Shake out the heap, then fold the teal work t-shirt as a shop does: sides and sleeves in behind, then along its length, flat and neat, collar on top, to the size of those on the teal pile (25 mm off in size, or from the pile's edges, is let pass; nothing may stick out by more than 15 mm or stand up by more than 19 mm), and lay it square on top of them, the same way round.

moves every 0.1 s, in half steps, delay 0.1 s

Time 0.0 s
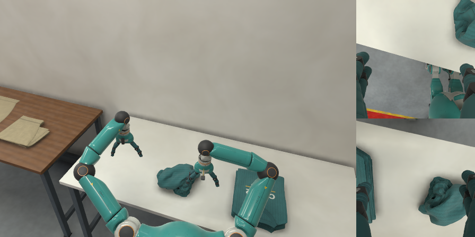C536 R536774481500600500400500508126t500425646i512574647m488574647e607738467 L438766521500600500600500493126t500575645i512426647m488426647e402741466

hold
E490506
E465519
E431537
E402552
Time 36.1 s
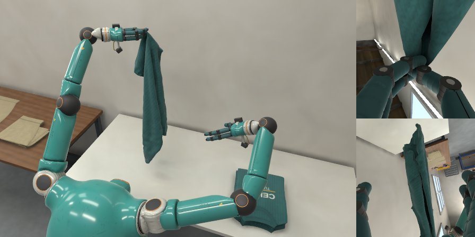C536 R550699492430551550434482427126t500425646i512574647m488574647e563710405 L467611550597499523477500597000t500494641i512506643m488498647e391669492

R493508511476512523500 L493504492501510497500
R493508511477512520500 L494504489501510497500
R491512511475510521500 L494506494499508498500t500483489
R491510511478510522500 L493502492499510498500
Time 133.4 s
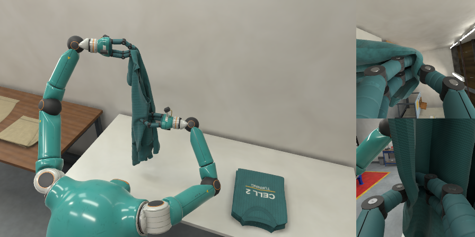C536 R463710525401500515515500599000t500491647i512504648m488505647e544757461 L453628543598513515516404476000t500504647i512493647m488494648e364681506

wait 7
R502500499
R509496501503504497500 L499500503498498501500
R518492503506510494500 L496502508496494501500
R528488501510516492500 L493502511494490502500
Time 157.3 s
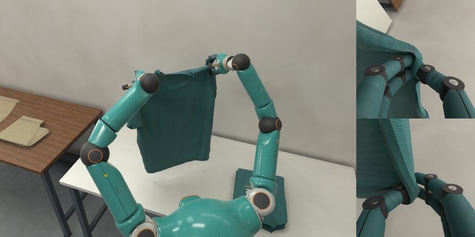C536 R541651556458544579480410539000t500492646i512504648m488504647e603686487 L463651512469544584478410538000t500504647i512493647m488494648e437666417

R515508519506492495500 L539510481501486502500
R516508517506494495500 L539508483501486502500
R516508517505494497500 L541508483502490501500e521498515
R516508515 L541508481504496499500e514498510
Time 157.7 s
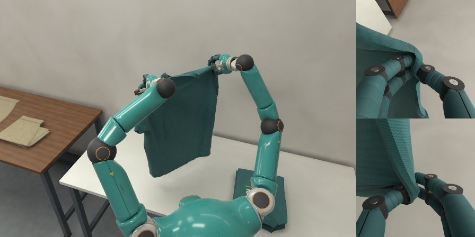C536 R544653560455542579475409534000t500492646i512504648m488504647e606689488 L471653508459542581475409534000t500504647i512493647m488494648e443663417

R514508515502496499500 L536510484504498499500
R513508512504496499500 L537508482505498497500
R517508512504496499500 L541510483503498497500
R519508512504496499500 L543508484502498499500
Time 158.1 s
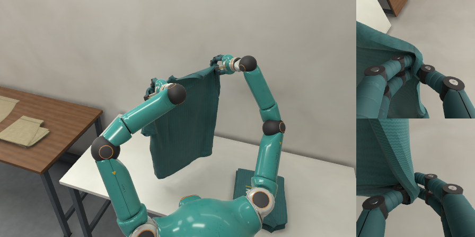C536 R547655563453540578474409531000t500492646i512504648m488504647e609691488 L480655504459539582473409531000t500504647i512493647m488494648e446662418

R517508512504496499500 L543508484504496499500
R515510511505496497500 L541508483505496497500
R514508510504496499500 L539508483505498497500
R514506509504496499500 L541508483504498499500
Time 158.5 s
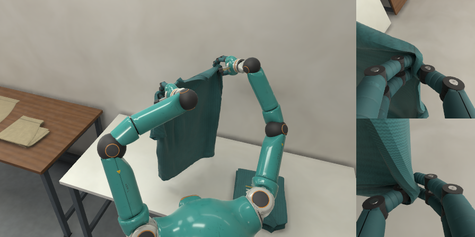C536 R551657566451538578472408527000t500492646i512504648m488504647e612694489 L489657501457537582472408527000t500504647i512493647m488494648e451660419

R514508509502496499500 L540508485504498499500
R514508509504496499500 L542508486502498499500
R512508510504496499500 L540508485503498497500
R510508507504496499500 L540508485505498497500
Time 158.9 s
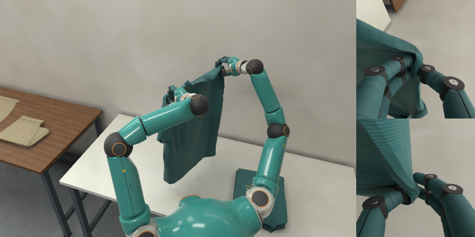C536 R554658568449536578471407524000t500492646i512504648m488504647e615697489 L498658498457536583471408524000t500504647i512493647m488494648e457659419

R510506507504496499500 L540508485504496499500
R510508507502496499500 L542508486504496501500
R511508505502496499500 L542508486504496501500
R509508505504496499500 L542506486504498501500
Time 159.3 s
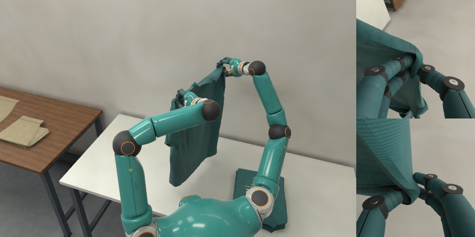C536 R556660570446535577469407521000t500492646i512504648m488504647e617699489 L507660495455533583470407520000t500504647i512493647m488494648e464657420

R509506505504496499500 L542506486504498501500
R506506506504496499500 L542508486506496502500
R506506506504496501500 L542508486506496502500
R507508504504496501500 L540508485504496501500
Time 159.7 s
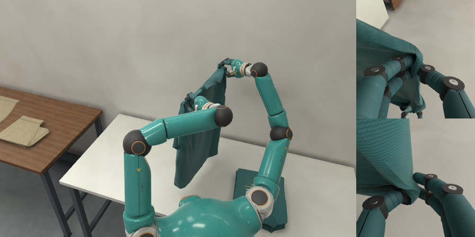C536 R558662571444533576468407517000t500492646i512504648m488504647e619701489 L516662492452529583470406516000t500504647i512493647m488494648e472657420

R507506504504496499500 L541506488504496499500
R507506504502496499500 L542506486
R505506504502496499500 L542506486504498501500
R504506501504496499500 L540508487504496501500
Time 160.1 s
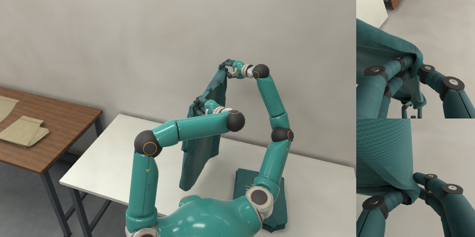C536 R559663572442531575468406514000t500492646i512504648m488504647e621703489 L525663489450527583470406513000t500504647i512493647m488494648e481657420

R504506501 L533506489504496501500
R503504503502498501500 L523504492e526500489
L512500495502500501500
hold
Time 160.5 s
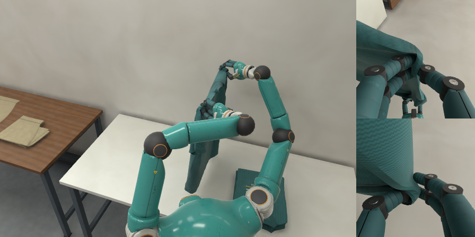C536 R560664572440529575467406511000t500492646i512504648m488504647e622705489 L531664487449525582471405510000t500504647i512493647m488494648e489657418

hold
hold
hold
E495503
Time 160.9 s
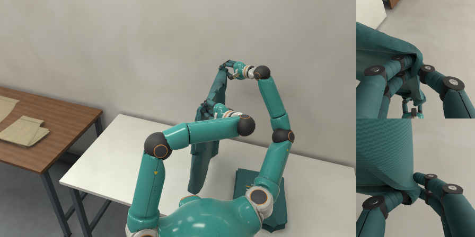C536 R560664572440529575468406511000t500492646i512504648m488504647e622705490 L531664487449524582471405510000t500504647i512493647m488494648e490657418

E474515
E447531
L500500500 E427542
E428541
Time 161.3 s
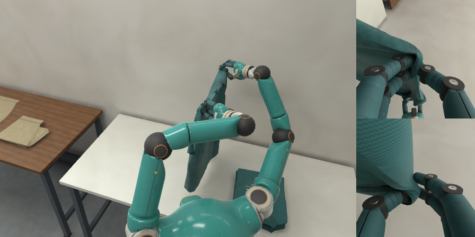C536 R560664572440529575468406511000t500492646i512504648m488504647e622705490 L531664487449525582471405510000t500504647i512493647m488494648e490657418

E450528
hold
hold
hold
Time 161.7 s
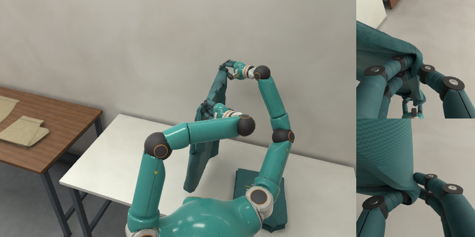C536 R560664572440529575468406511000t500492646i512504648m488504647e622705490 L531664487449525582471405510000t500504647i512493647m488494648e490657418

hold
hold
hold
hold
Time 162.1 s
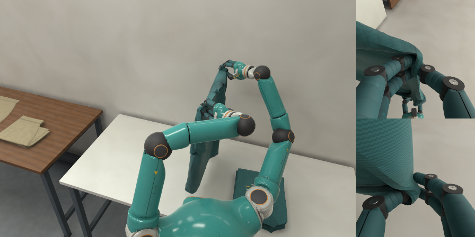C536 R560664572440529575468406511000t500492646i512504648m488504647e622705490 L531664487449525582471405510000t500504647i512493647m488494648e490657418

hold
hold
B496503500
B488509500
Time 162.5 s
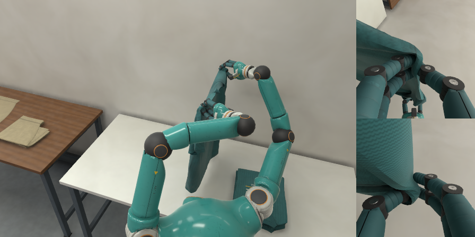C536 R560664572440529575468406511000t500492646i512504648m488504647e622705490 L531664487449525582471405510000t500504647i512493647m488494648e490657418

B479517500
B471524500
B465529500
R498498494 B461531500
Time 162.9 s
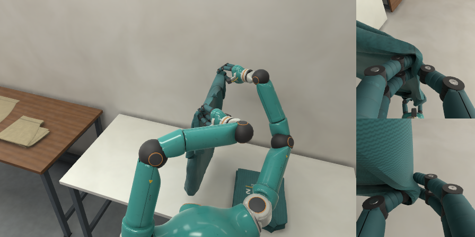C536 R555664560440529574468406511000t500492646i512504648m488504647e619705480 L527664475448524582471405510000t500504647i512493647m488494648e486657408

B460532500
B463530500
B467527500
B474522500
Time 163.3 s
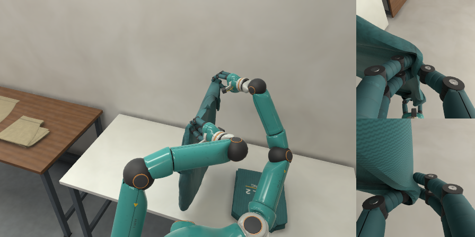C536 R547664540440529575468406511000t500492646i512504648m488504647e611705460 L518664454449524582471405510000t500504647i512493647m488494648e478657388

B482515500
B491507500
hold
hold
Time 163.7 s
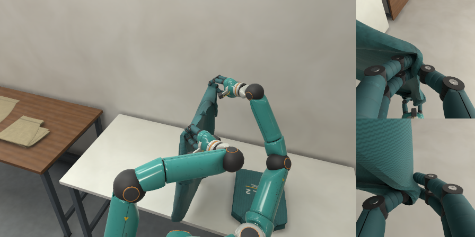C536 R543664531440529575467406511000t500492646i512504648m488504647e606705449 L515664446449524582471405510000t500504647i512493647m488494648e473657378

hold
hold
hold
hold
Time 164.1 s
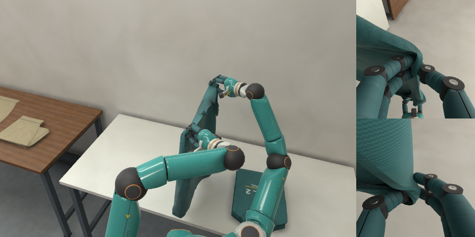C536 R544664532440529575468406511000t500492646i512504648m488504647e607705450 L515664447449524582471405510000t500504647i512493647m488494648e474657378

hold
hold
hold
hold
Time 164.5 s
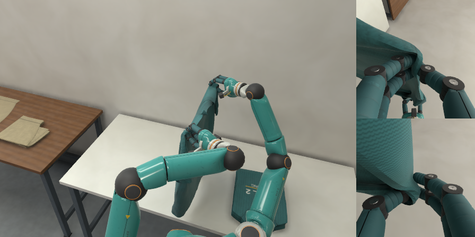C536 R544664532440529575468406511000t500492646i512504648m488504647e607705450 L515664447449525582471405510000t500504647i512493647m488494648e474657378

hold
L500500500
hold
hold
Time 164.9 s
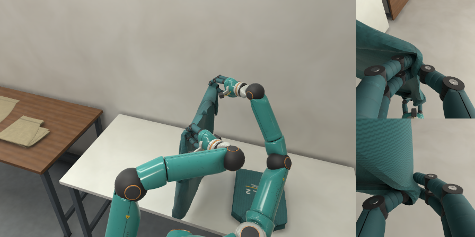C536 R544664532440529575468406511000t500492646i512504648m488504647e607705450 L515664447449525582471405510000t500504647i512493647m488494648e474657378

R500500500
hold
hold
hold
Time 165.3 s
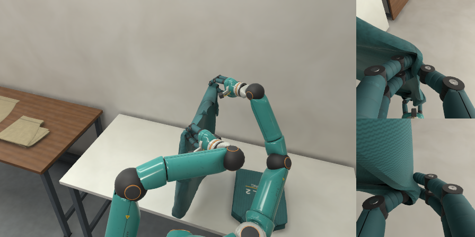C536 R544664532440529575468406511000t500492646i512504648m488504647e607705450 L515664447449525582471405510000t500504647i512493647m488494648e474657378

hold
hold
hold
hold
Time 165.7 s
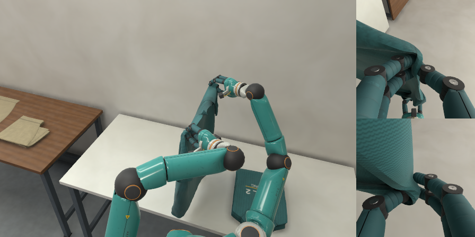C536 R544664532440529575468406511000t500492646i512504648m488504647e607705450 L515664447449525582471405510000t500504647i512493647m488494648e474657378

hold
hold
hold
hold
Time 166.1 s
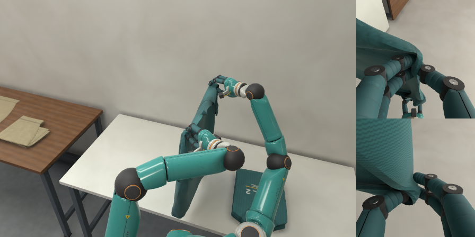C536 R544664532440529575468406511000t500492646i512504648m488504647e607705450 L515664447449525582471405510000t500504647i512493647m488494648e474657378

hold
hold
hold
hold
